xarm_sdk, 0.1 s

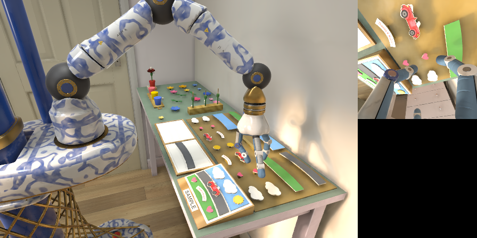R 548 -201 59, -4 -16 -99, 63 -77 10, 98, tips 0 -8 147, 43 25 147, -98 56 127. Base. Camera 191 -660 470, 25 86 -44, 96 -29 -3
arm.set_servo_cartesian([547.9, -201.1, 58.7, 174.4, 7.5, 38.4])
arm.set_gripper_position(586)
arm.move_thumb(0.0, -8.0, 146.8)
arm.move_index(43.3, 25.2, 146.6)
arm.move_middle(-97.8, 56.4, 126.7)
base.move(0.0, 0.0, 0.0)

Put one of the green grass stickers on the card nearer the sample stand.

arm.set_servo_cartesian([595.2, -224.6, 53.4, 173.3, 6.4, 38.3])
arm.set_gripper_position(587)
arm.move_thumb(0.0, -7.8, 146.7)
arm.move_index(43.4, 25.2, 146.5)
arm.move_middle(-96.9, 55.9, 127.4)
base.move(-0.1, -0.1, 0.0)
